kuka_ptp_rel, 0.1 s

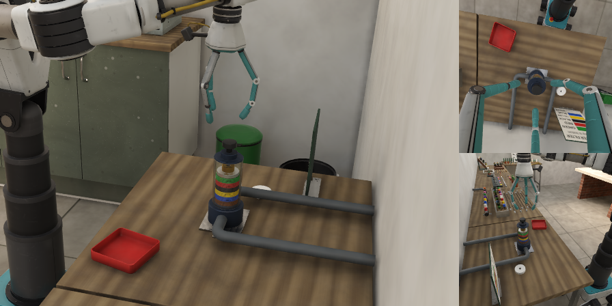R joints 98 31 -84 78 -86 101 154, 584 -98 280, 0 0 -100, 29 96 0, 77, tips 0 -45 200, 39 22 200, -39 22 200. Torso joints 387. Base. Camera 918 -1272 739, -23 88 -41, 96 28 5

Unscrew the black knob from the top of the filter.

PTP_REL {A1 -0.94, A2 -0.64, A3 -0.41, A4 -0.94, A5 -0.63, A6 -0.95, A7 0.87}
GRIP(53.7)
SET_thumb({thumb_x 0.0, thumb_y 1.8, thumb_z -0.4})
SET_index({index_x -1.3, index_y -0.8, index_z 0.0})
SET_middle({middle_x 1.3, middle_y -0.8, middle_z 0.0})
